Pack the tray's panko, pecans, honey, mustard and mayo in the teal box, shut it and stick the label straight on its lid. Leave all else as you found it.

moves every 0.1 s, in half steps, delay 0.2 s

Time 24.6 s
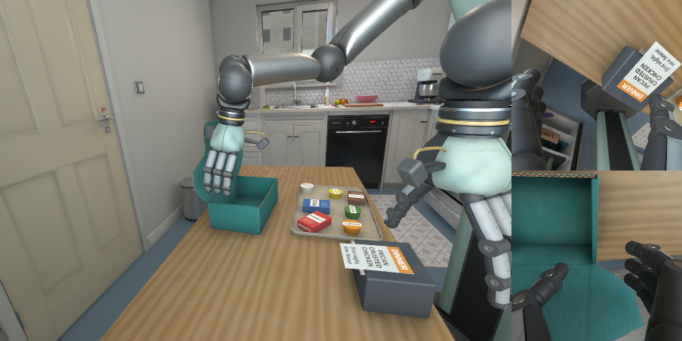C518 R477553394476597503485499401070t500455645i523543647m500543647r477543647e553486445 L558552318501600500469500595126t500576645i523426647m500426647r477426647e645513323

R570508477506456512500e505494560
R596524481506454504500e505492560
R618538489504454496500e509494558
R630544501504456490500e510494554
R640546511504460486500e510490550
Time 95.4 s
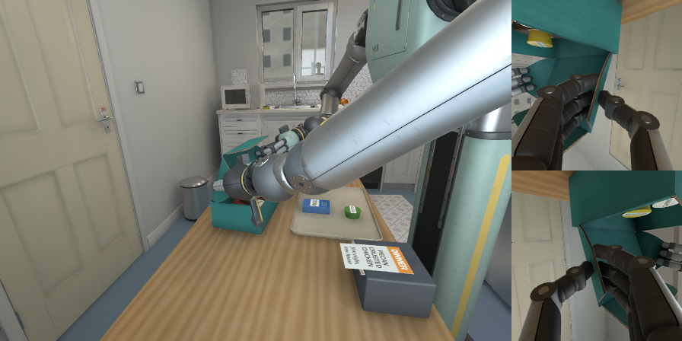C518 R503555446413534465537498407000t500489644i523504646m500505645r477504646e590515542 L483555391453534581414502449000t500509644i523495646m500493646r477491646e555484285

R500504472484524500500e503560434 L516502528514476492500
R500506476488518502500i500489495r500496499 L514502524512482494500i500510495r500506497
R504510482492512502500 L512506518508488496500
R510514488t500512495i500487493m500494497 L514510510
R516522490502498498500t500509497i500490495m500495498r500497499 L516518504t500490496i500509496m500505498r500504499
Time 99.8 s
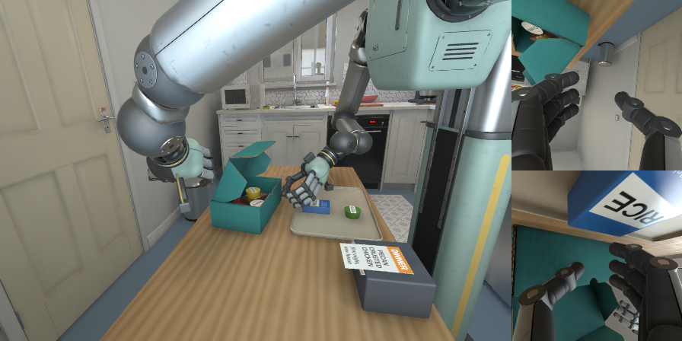C518 R521576417425557467541500409030t500475644i523524647m500523646r477523646e593536516 L464540377493560580401508486044t500532644i523470646m500470647r477470646e537463293

L555466564476528496500e460448538
L555474566476528494500
L551478566476528494500
L549484568478528494500
L545490566478526494500
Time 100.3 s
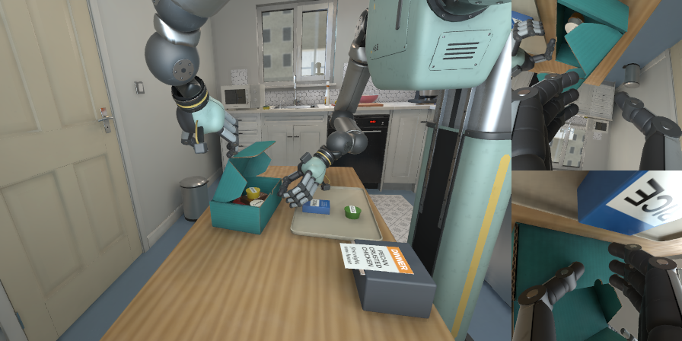C518 R520576418425557466541500409030t500475644i523523647m500523646r477523646e593535516 L479531393516576563401512510044t500532644i523470646m500470647r477470646e527450303

L543494568476526492500
L537500566476524492500
L533504564476524492500
L527504556474522490500
L518504548474516492500
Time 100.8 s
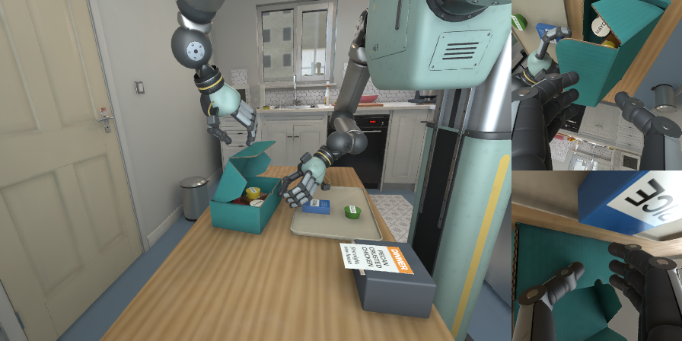C518 R520576418425557466541500409030t500475644i523523647m500523646r477523646e593535516 L490531411534586539407523530044t500532644i523470646m500470647r477470646e514442328

L512504532480510496500
L508502516486506496500
L504500504
L502500500
hold
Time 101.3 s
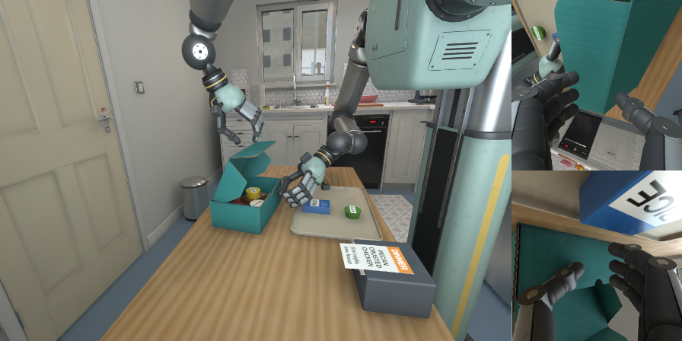C518 R520576418425557466541500409030t500475644i523523647m500523646r477523646e593535516 L493532418541589521412533534044t500532644i523470646m500470647r477470646e510438348

hold
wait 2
L502500498
L502500496
hold
hold
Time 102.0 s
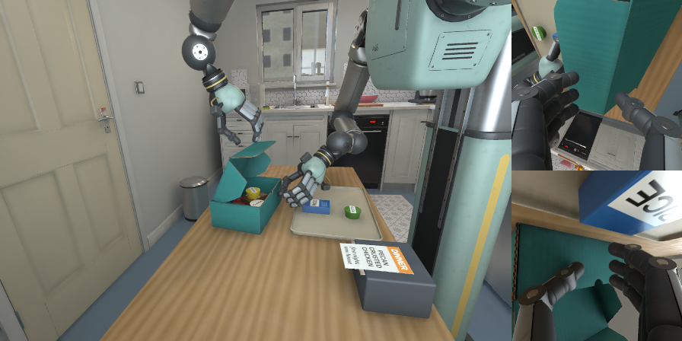C518 R520576418425557466541500409030t500475644i523523647m500523646r477523646e593535516 L493532418541589521412533534044t500532644i523470646m500470647r477470646e510438348

hold
L506502510
L508506518e498500520
L508516518498500502500
L506526512t500502500i500498500m500498500r500498500
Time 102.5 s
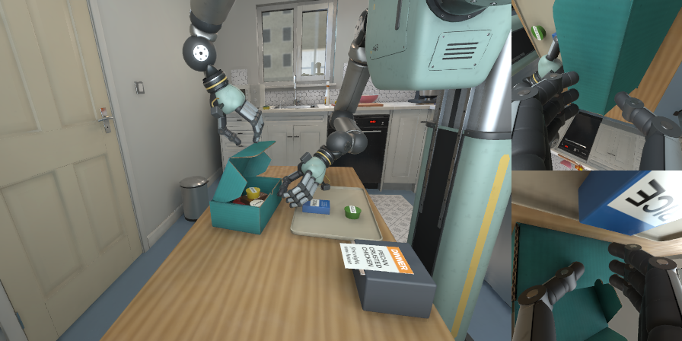C518 R520576418425557466541500409030t500475644i523523647m500523646r477523646e593535516 L493533420541589521412533533044t500532644i523470646m500470647r477470646e510438349

L510530504
L516526496502500502500i500498500m500498500
L518526494t500502500i500497500m500497500r500498500
L516526494i500497500m500498500
L512530496t500504500i500495500m500497500r500497500
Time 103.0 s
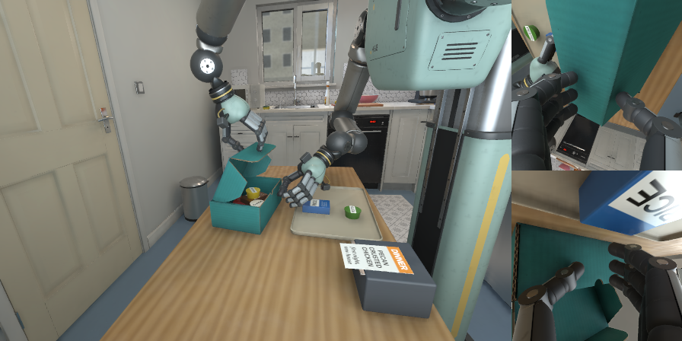C518 R520576418425557466541500409030t500475644i523523647m500523646r477523646e593535516 L496540421540589521411532534048t500534644i523468646m500468647r477468646e509442349

L510530496502500504500t500503501
L506528498504500508500t500506501i500496500m500496500r500496500
L506526498504500512500i500499500m500498500r500498500
L506524498504500514500t500507500i500499500m500496500r500496500
L504522498506500514500
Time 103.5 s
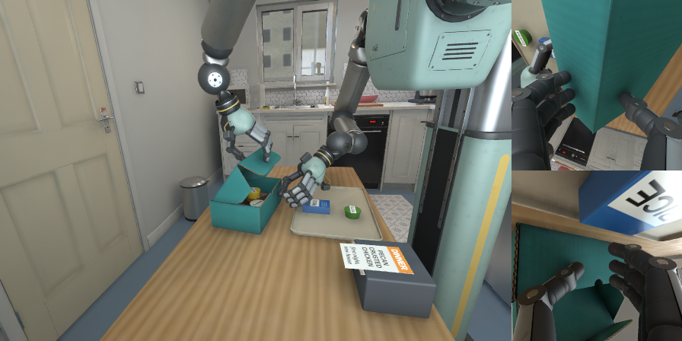C518 R520576418425557466541500409030t500475644i523523647m500523646r477523646e593535516 L498548420535591523410526534056t500538645i523460646m500464647r477464646e509447345

L502524500506500514500
L500526500506500514500t500499500i500502500m500499500
L500526500506500516500i500504500
L500524500506500516500
L502522500506500516500t500498500i500505501
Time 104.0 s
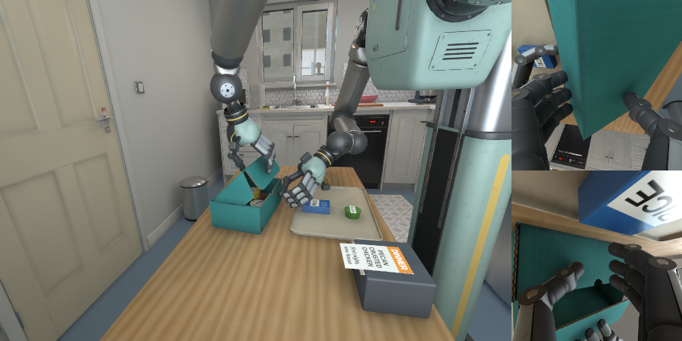C518 R520576418425557466541500409030t500475644i523523647m500523646r477523646e593535516 L498555420523593527407513535063t500542645i523458646m500461647r477462646e509450340

L504520498506500514500i500506501
L508518496506500514500t500496500i500503500m500502500r500502500
L510516496506500516500t500494500m500504500r500503501
L512516496504500514500r500503500
L512514494504500510500i500504500
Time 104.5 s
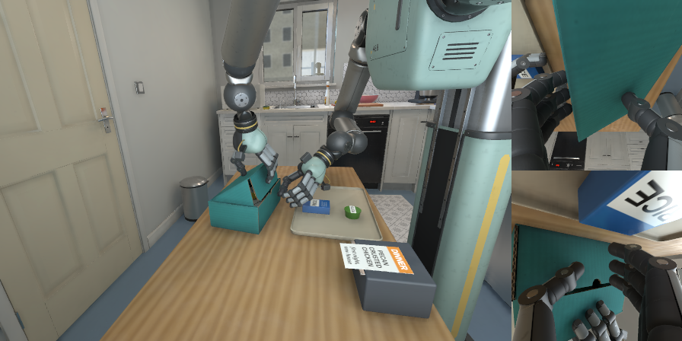C518 R520576418425557466541500409030t500475644i523523647m500523646r477523646e593535516 L499560420510594532407498536062t500540645i523458647m500460647r477462646e511453334

L516514494504500508500
L520516492t500495499i500502500m500502500r500501500
L520518492496500494500t500497500i500501500m500501500r500499500
L520518492492500482500t500498500i500499500m500499500
L518522492490502474500i500498500m500498500r500498500
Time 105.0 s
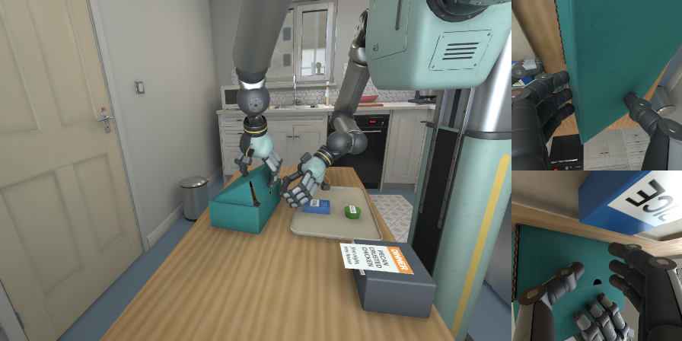C518 R520576418425557466541500409030t500475644i523523647m500523646r477523646e593535516 L501561419504594535407491535064t500545645i523460646m500463647r477464646e512455331

L516530492488502472500t500496501m500497500r500498500
L516538492488502472500i500499500e484516542
L516544492488500472500t500493501i500501500
L516550492488500476500t500491502
L518554490488502478500t500491502
